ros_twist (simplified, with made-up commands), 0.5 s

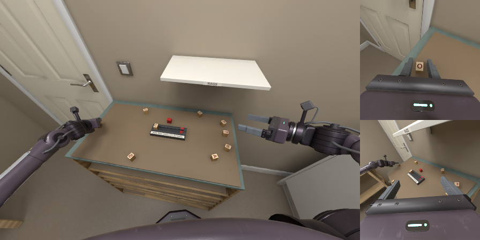R 415 -290 1136, 66 69 -31, 63 -73 -28, 110. L 661 451 949, 81 16 -56, 19 -98 0, 37. Base. Camera 133 -7 1480, 67 -6 -74, -9 -100 0

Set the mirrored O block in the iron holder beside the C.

right_twist: {linear: {x: 0.000, y: 0.000, z: 0.000}, angular: {x: 0.00, y: 0.00, z: 0.00}}
right_gripper: {position: 0.110}
left_twist: {linear: {x: 0.000, y: -0.003, z: -0.039}, angular: {x: -0.02, y: 0.02, z: 0.00}}
left_gripper: {position: 0.037}
cmd_vel: {linear: {x: 0.000, y: 0.000}, angular: {z: 0.000}}
